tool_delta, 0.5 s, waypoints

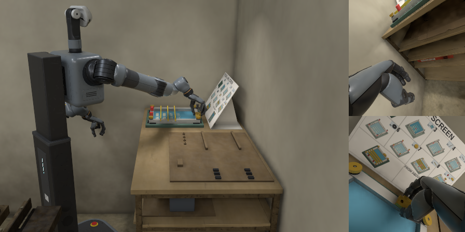R 154 660 2072, 1 100 -2, 100 -1 1, 28, tips 17 26 123, 26 70 124, 6 71 124, -14 42 57. L -479 810 2081, 0 100 0, -75 0 -66, 30, tips 17 -24 124, 26 -70 125, 6 -70 125, -13 -41 66. Base. Camera 1597, 0 31 95, 100 -1 0

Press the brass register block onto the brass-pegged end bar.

R500499509500500500485t501509498i500495499m500496499r500499501 L500501500500500500501t500500500i500500500m500500500r500500499 B500500500
